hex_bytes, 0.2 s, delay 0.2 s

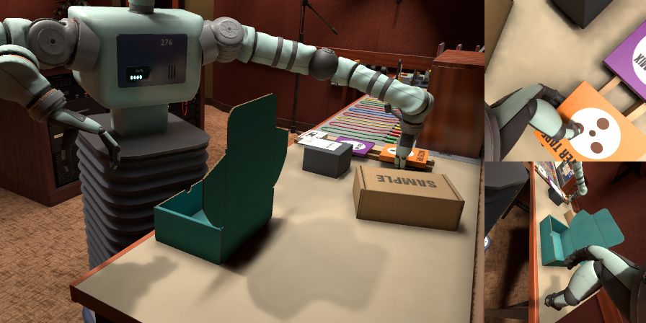R -267 295 696, 10 99 -14, 97 -7 25, 62, tips 12 3 104, 18 77 105, 4 76 105. L 515 429 1183, 33 67 66, 30 -74 60, 34, tips 13 -16 104, 18 -64 105, 3 -62 105. Base. Camera 1278, 2 36 93, 100 -4 0

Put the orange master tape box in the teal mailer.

8008008008008008003C78008008008008008008008008007F78627B87E080B80CAFC8017E480080080080080D7E8802800800800
